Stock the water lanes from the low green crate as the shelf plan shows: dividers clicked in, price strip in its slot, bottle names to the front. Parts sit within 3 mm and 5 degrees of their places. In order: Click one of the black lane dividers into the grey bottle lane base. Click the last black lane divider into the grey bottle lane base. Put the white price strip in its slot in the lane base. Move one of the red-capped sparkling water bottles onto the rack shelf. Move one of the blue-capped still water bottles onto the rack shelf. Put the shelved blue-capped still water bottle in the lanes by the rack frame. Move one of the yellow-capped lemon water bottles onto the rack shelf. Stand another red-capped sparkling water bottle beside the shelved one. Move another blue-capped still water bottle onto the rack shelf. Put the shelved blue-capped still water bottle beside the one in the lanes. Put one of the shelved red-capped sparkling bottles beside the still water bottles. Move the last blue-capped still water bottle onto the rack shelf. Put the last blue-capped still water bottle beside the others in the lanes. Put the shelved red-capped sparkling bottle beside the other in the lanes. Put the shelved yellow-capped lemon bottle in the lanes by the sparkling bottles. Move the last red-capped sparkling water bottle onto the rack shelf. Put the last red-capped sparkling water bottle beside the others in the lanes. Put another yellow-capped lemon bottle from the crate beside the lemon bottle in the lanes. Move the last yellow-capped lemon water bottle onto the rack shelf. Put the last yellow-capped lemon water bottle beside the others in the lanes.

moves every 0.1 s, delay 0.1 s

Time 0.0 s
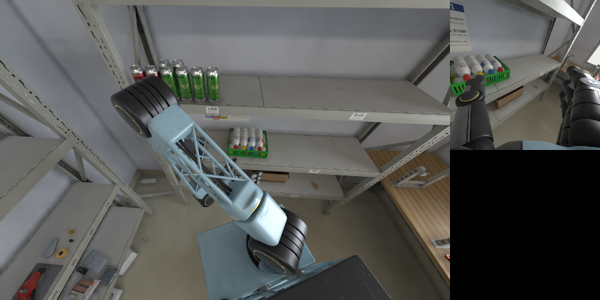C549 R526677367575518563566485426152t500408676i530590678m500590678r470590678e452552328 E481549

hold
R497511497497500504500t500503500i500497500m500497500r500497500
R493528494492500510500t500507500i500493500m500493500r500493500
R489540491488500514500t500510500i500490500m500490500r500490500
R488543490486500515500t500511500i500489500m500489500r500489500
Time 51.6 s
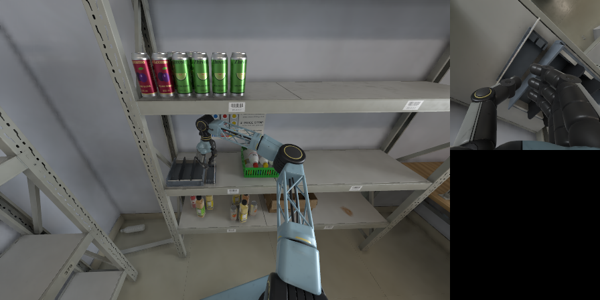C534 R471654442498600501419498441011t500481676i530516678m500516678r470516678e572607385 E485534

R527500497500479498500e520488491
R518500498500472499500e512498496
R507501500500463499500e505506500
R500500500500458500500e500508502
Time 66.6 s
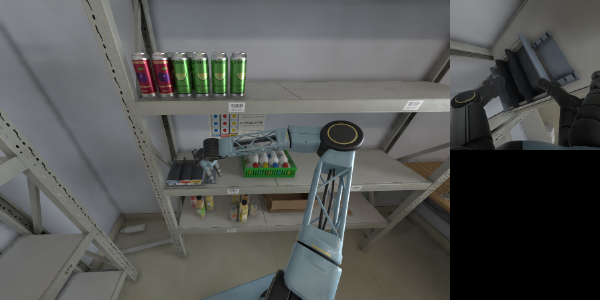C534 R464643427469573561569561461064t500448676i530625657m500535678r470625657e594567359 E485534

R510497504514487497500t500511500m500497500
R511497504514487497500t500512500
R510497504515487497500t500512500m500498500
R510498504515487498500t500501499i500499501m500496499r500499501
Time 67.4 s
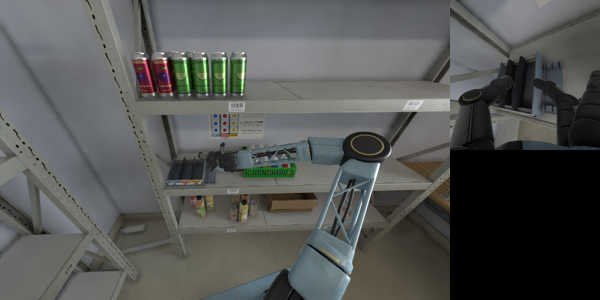C534 R472640431450550571580558515040t500464675i530624658m500527677r470624658e612574350 E485534

R512497505514487497500t500502500i500501499m500503500r500501499
R511497505514487497500t500503500m500503500r500504497
R510498505514487498500r500505496
R511498506514487498500
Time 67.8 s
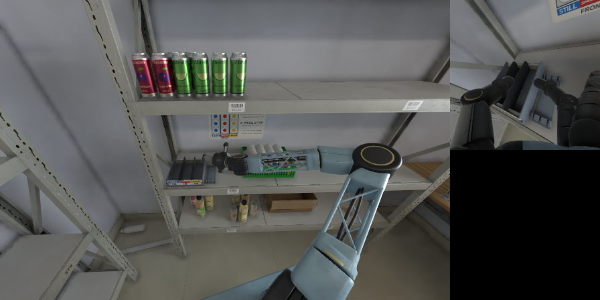C534 R476639433440538570578548541039t500466675i530623658m500529678r470623659e622582347 E485534

R512497506514487497500i500502498
R512496506515486497500
R513496506515487497500
R513496507514487498500
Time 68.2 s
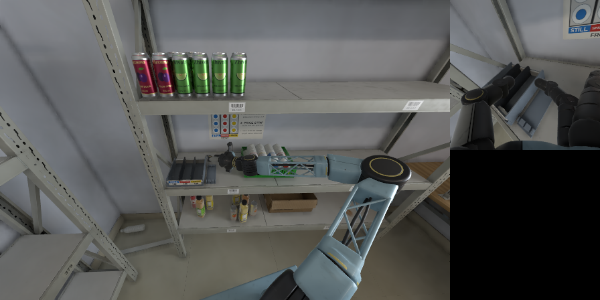C534 R481637435428528564570534563040t500467675i530623659m500530678r470625657e631592342 E485534

R512496507514487498500i500503497
R510497506511489498500
R507499503
hold
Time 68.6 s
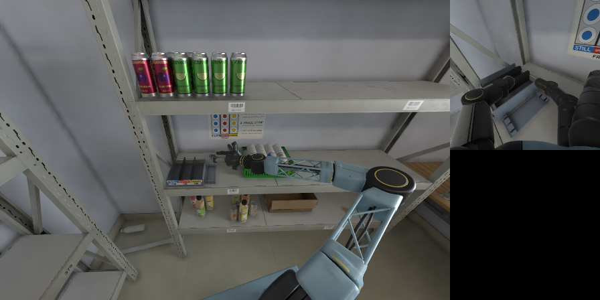C534 R485636437420520556559519578040t500467675i530623659m500530678r470625657e637601338 E485534

hold
hold
R505497503506495499500
R512495506512490497500
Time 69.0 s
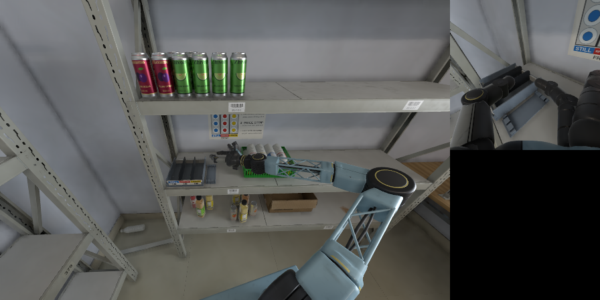C534 R485636437419520555559518579040t500467675i530622659m500530678r470625657e638602338 E485534

R520496508514487496500
R524497507513486495500
R528498504513486493500
R533498503512487492500
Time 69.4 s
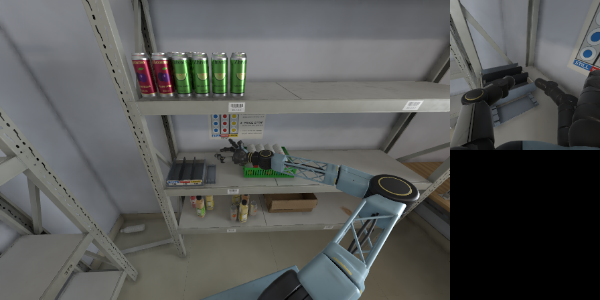C534 R494634440411516543544498590040t500467675i530622659m500530678r470625657e641608335 E485534

R537499501511487491500
R538500501510487490500
R538501501510487490500
R536500500510486490500
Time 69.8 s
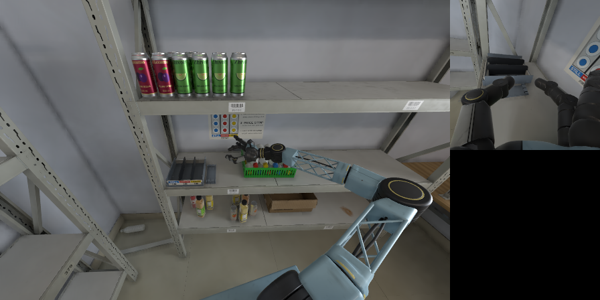C534 R509634440407522530525479594040t500467675i530622659m500530678r470625657e644607330 E485534

R535500500511486490500
R534500500511487489500
R534500500510487489500
R532499500510487489500
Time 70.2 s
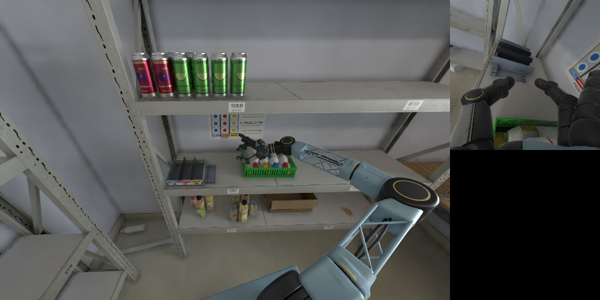C534 R523634439407532517504462592040t500467675i530622659m500530678r470625657e645604328 E485534

R532500500510486489500
R531500500510486489500
R531499500510487489500
R530499500511487489500
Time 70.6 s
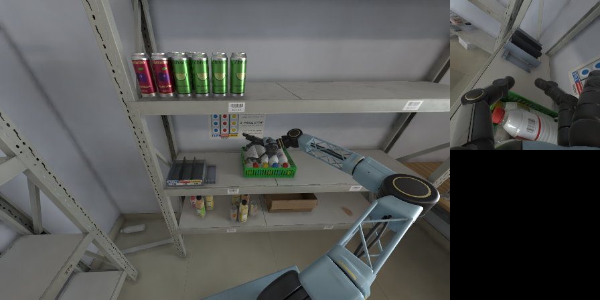C534 R537635439411545505480450584040t500467675i530622659m500530678r470625657e644601328 E485534

R530499500511487489500e495494505
R529499500510487489500
R530499500510487489500
R530499499511486489500
